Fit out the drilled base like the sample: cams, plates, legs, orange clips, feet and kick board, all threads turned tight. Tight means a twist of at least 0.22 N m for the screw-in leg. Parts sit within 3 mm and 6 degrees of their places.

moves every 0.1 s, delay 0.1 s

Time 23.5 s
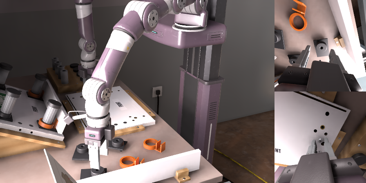C523 R442659611500600500421500561026e448533615 L470651461500600501477501403062e502550505

hold
hold
hold
hold
L500499502
hold
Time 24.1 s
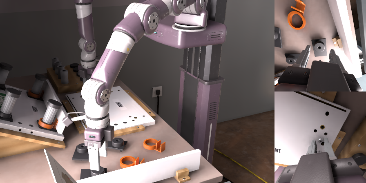C523 R442659611500600500421500561026e448533615 L470651461500600500478500402062e502550505

hold
hold
R499500500
R497501499
R497502499
R498502499
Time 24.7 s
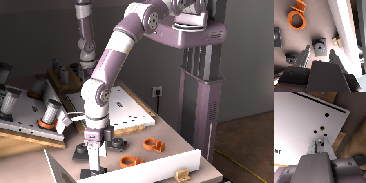C523 R441660610500600500421500561026e448533615 L470651461500600500478500402062e502550505

R499501500
hold
hold
R501499501500500500474
hold
hold
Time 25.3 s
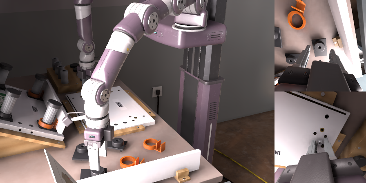C523 R441660610500600500421500561014e448534615 L470651461500600500478500402062e502550505

hold
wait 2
R502493504500498500500
R504488508500496500500
R506490512500495500500
R508496514500496500500
